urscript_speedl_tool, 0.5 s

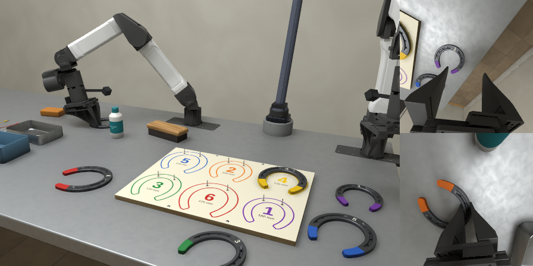R -358 402 1151, 20 98 -5, -29 1 -96, 17. L 421 311 714, -1 100 -7, 99 0 -11, 75. Camera 404, 0 35 94, 100 -1 0

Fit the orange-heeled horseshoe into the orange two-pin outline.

speedl(in_tool([0.009, 0.000, -0.055, 0.00, -0.01, -0.01]), a=5) # right
rq_move(231) # right
speedl(in_tool([0.000, 0.000, 0.000, 0.00, 0.00, 0.00]), a=5) # left
rq_move(0) # left
